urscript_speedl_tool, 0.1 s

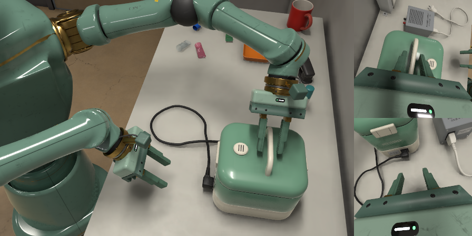R -33 690 402, 68 73 -8, -12 1 -99, 50. L 206 607 419, -11 76 -64, -99 -1 16, 32. Camera 796, 0 77 64, 100 0 0

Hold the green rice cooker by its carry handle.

speedl(in_tool([0.000, 0.000, 0.000, 0.00, 0.00, 0.00]), a=5) # right
rq_move(139) # right
speedl(in_tool([0.000, 0.000, 0.000, 0.00, 0.00, 0.00]), a=5) # left
rq_move(181) # left
